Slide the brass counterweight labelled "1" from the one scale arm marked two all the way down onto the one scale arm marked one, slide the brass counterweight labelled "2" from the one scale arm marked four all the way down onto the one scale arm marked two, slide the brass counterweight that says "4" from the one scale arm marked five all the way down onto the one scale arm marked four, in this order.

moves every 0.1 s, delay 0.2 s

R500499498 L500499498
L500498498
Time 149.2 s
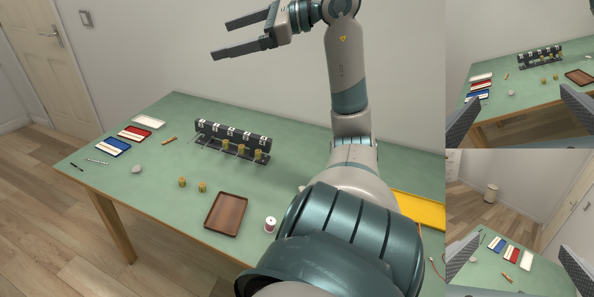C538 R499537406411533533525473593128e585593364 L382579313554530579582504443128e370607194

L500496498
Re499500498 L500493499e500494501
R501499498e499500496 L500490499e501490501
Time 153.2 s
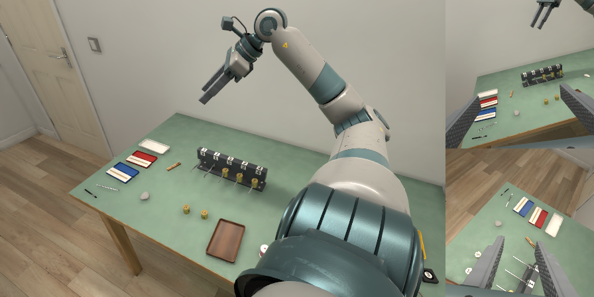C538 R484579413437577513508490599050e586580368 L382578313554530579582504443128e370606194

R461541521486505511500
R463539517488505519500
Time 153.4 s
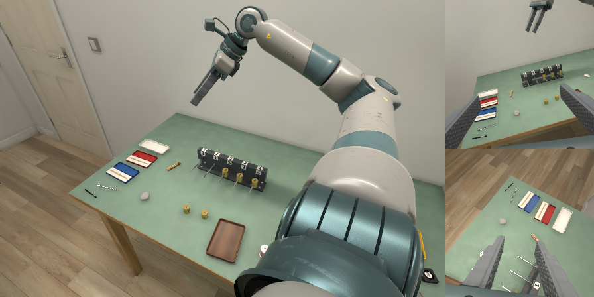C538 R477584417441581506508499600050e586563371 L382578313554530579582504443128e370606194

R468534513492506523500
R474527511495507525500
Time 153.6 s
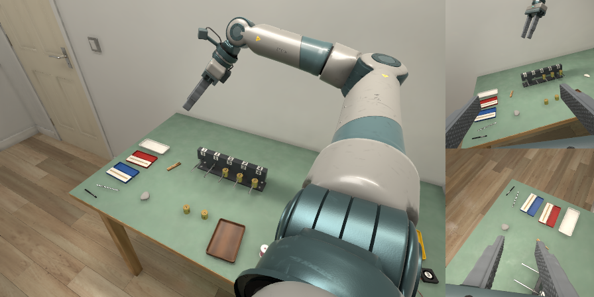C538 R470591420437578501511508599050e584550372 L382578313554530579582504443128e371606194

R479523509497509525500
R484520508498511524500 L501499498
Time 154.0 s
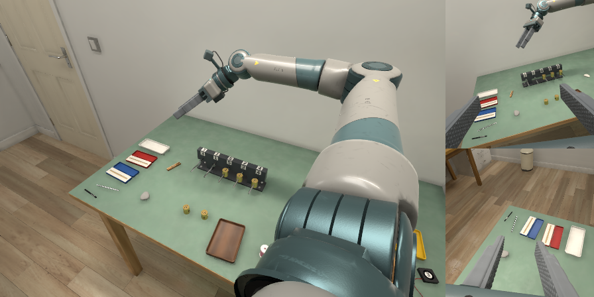C538 R461601424419559501515518597050e584554372 L382578313554530579582504443128e370606194

R491524506498518520500
R493527505497520517500
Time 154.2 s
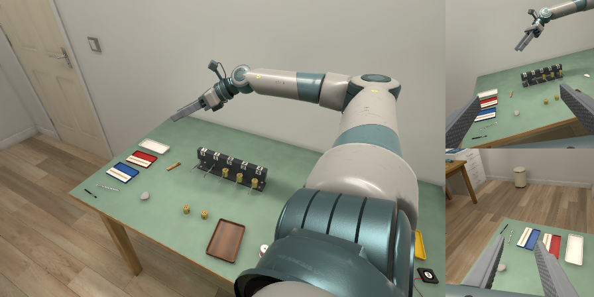C538 R459605425413548507520521596050e586561371 L382578313554530579582504443128e370606194

R494530503496521515500
R497531500496521513500
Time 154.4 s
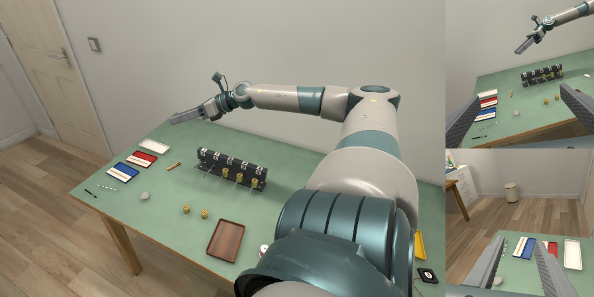C538 R457609427409539516527525593050e588567369 L382578313554530579582504443128e370607194

R501530498496522512500
R508525497497523511500
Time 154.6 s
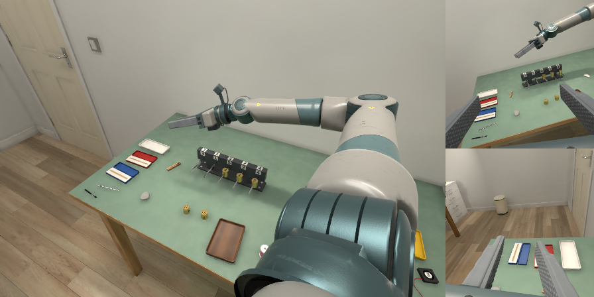C538 R456614428409532526535530589050e589571368 L382578313554530579582504443128e370607194

R514520496498524509500
R520515496499525506500
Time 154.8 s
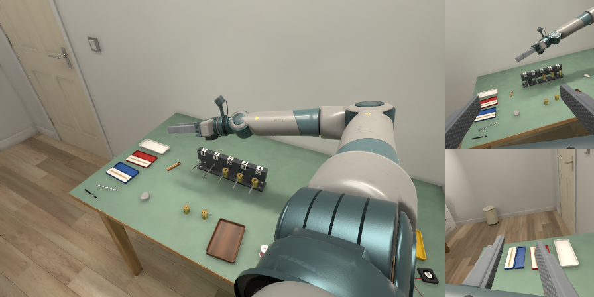C538 R456620428411527536544535583050e589575367 L382578313554530579582504443128e370607194

R525511495499525502500
R529509494498525498500
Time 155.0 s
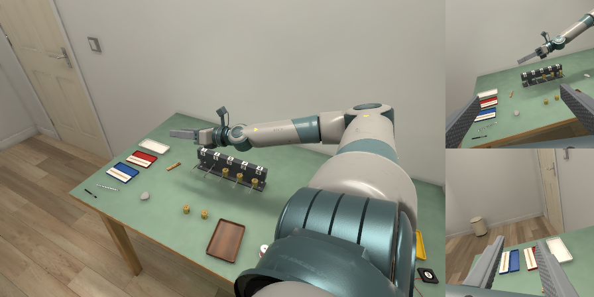C538 R458623427415522548553538576050e589577367 L382578313554530579582504443128e370607194

R533510492496525495500
R535512489495524492500
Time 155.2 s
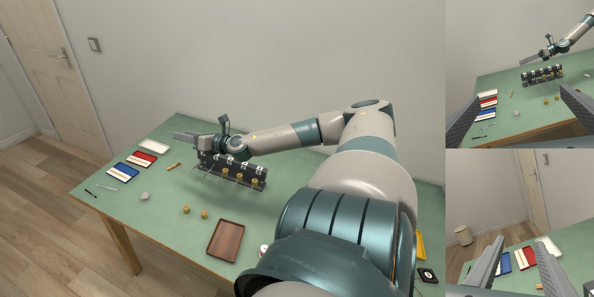C538 R461625427422522559562540567050e589575367 L382578313554530579582504443128e370607194

R536514485493523490500
R538516483491521488500
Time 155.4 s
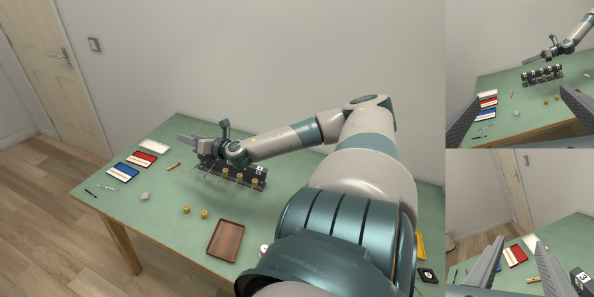C538 R467627426432525569572539557050e588572368 L382578313554530579582504443128e370607194

R539517480490520487500
R541518479489519487500
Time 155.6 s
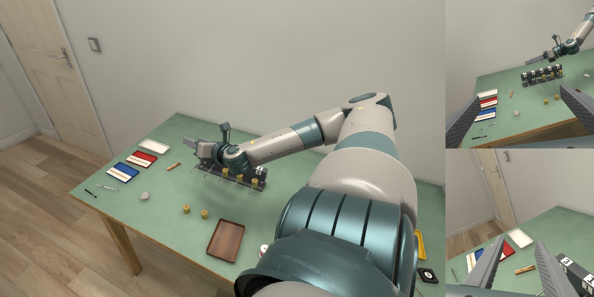C538 R472629424443532576581537545050e588571369 L382578313554530579582504443128e370607194

R543518479488519488500
R545519481488520488500
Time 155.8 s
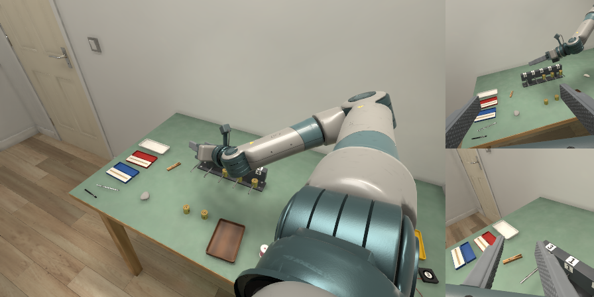C538 R480633420457542580589532531050e587571369 L382578313554530579582504443128e370607194

R548521483488520488500
R550523483488520488500
